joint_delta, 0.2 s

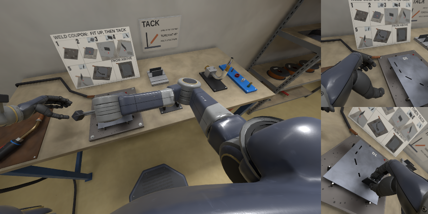R joints -2 73 -78 99 33 -105 87, 433 84 59, 5 0 -100, 100 -1 5, 0, tips 15 40 124, 24 54 125, 6 54 125, -10 42 56, -22 42 51. L joints 84 68 -74 98 94 -64 20, 489 303 104, 2 -60 -80, -100 -4 0, 64, tips 15 -7 124, 21 -86 126, 4 -86 125, -12 -87 122, -27 -89 109. Torso joints 522. Base. Camera 103 -19 509, 56 -17 -81, -29 -96 0

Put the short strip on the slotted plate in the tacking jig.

R501499499499499502499500t500502499i500498499m500499499r500500500l500500500 L500500500500500500500499t501500500i500500500m500501500r499500499l500501500 B500500500
